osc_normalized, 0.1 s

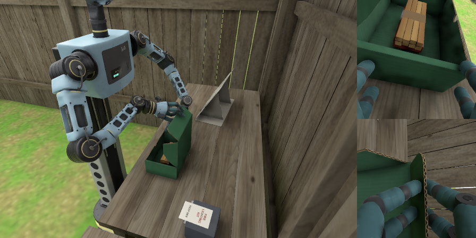R 387 48 270, 79 49 -37, 43 -1 90, 0, tips 19 -1 128, 19 13 132, -19 8 131, -19 -6 129. L 323 143 60, -4 -84 -54, -97 -11 24, 101, tips 19 59 131, 19 -58 131, -19 -58 131, -19 58 131. Base. Camera 653 -755 808, -27 79 -56, 95 32 -1

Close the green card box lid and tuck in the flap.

[-0.003, -0.001, -0.066, 0.005, -0.169, 0.002, 0.99, 0.000, 0.000, 0.000, 0.000, 0.000, 0.000, 0.000, 0.000, 0.000, 0.000, -0.010, 0.009, 0.000, 0.000, 0.000, 0.000, 0.000, 0.000, -0.54, 0.000, 0.000, 0.000, 0.000, 0.000, 0.000, 0.000, 0.000, 0.000, 0.000, 0.000, 0.000, 0.000, 0.000, 0.000]
